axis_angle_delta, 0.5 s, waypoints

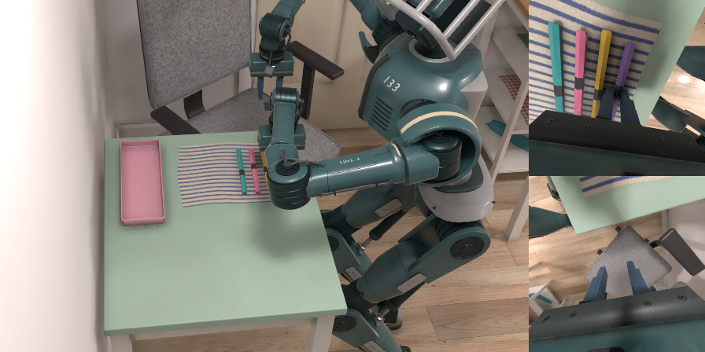R 349 -257 69, 0 0 -100, 100 6 0, 36. L 337 -27 14, 0 1 -100, -100 -7 0, 13. Base. Camera 533 1356 1290, -8 -72 -68, -100 6 6

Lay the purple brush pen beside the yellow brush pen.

right position: 0.0 0.0 0.0; rotation: 0.58 0.04 0.81 0.1; gripper: 2.6
left position: 0.0 0.0 0.0; rotation: 0.12 0.28 -0.95 0.5; gripper: 2.8
base: 0.0 0.0 0.0
